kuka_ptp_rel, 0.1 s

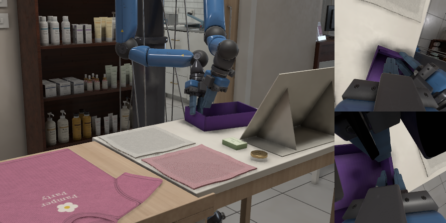R joints -39 -8 99 -28 -86 46, 398 -92 834, 37 -30 -88, -15 -95 26, 23. L joints -31 24 70 17 -100 -52, 453 -84 878, -24 -19 -95, -97 -5 26, 0. Torso joints 760. Base. Camera 1690 -1088 1272, -80 53 -26, 55 84 2

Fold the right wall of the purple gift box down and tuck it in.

R: PTP_REL {A1 0.36, A2 -0.22, A3 0.27, A4 0.52, A5 0.51, A6 -0.14}
R: GRIP(13.9)
L: PTP_REL {A1 -0.32, A2 0.21, A3 -0.68, A4 0.02, A5 0.53, A6 0.18}
L: GRIP(5.0)
